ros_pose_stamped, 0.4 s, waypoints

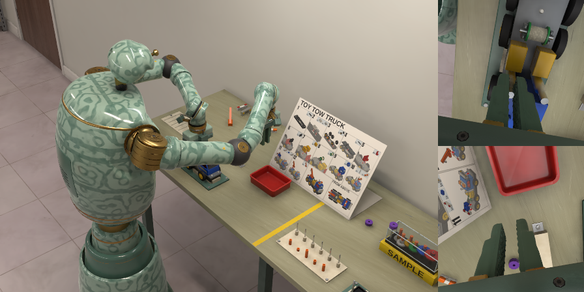R 602 -96 151, 0 -1 -100, -98 -18 0, 14. L 369 10 96, 0 -1 -100, 98 18 0, 7. Base. Camera -389 -1591 1410, 38 72 -58, 88 -47 0
right_pose: {position: {x: 0.6022, y: -0.0957, z: 0.1514}, orientation: {x: 0.768, y: -0.640, z: 0.003, w: 0.002}}
right_gripper: {position: 0.0144}
left_pose: {position: {x: 0.3689, y: 0.0101, z: 0.0960}, orientation: {x: 0.639, y: 0.769, z: -0.001, w: 0.003}}
left_gripper: {position: 0.0066}
base: {forward: 0.0000, left: 0.0000, turn_left: 0.000}

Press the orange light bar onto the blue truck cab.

right_pose: {position: {x: 0.6020, y: -0.0955, z: 0.1520}, orientation: {x: 0.768, y: -0.640, z: 0.004, w: 0.002}}
left_pose: {position: {x: 0.3685, y: 0.0104, z: 0.0943}, orientation: {x: 0.639, y: 0.770, z: 0.002, w: -0.001}}
left_gripper: {position: 0.0216}
base: {forward: -0.0001, left: -0.0001, turn_left: 0.001}
